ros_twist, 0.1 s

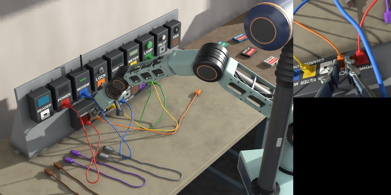R 425 640 95, 42 36 -83, -65 76 0, 15. Base. Camera -1042 616 1209, 81 -9 -58, -12 -99 0

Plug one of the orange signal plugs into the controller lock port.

twist: {linear: {x: 0.003, y: 0.001, z: 0.000}, angular: {x: 0.00, y: 0.00, z: 0.00}}
gripper: {position: 0.032}
cmd_vel: {linear: {x: 0.000, y: 0.000}, angular: {z: 0.00}}
